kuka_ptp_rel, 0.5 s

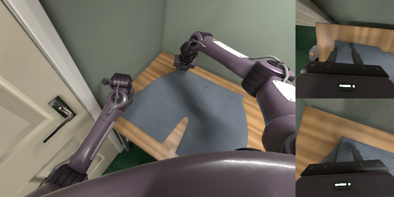R joints 61 39 -68 54 -55 -31 115, 669 -369 862, 36 -18 -92, -44 -90 0, 45. L joints 20 -2 -40 83 20 -99 60, 501 9 861, 10 9 -99, 65 -76 0, 45. Torso joints 796. Base. Head -14 57. Camera 124 -20 1493, 52 -13 -84, -25 -97 0

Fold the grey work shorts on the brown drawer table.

R: PTP_REL {A1 -0.45, A2 -2.66, A3 -0.36, A4 -4.12, A5 1.57, A6 0.56, A7 -1.30}
L: PTP_REL {A1 -0.64, A2 -0.95, A3 3.49, A4 -3.16, A5 -0.89, A6 2.92, A7 -2.41}
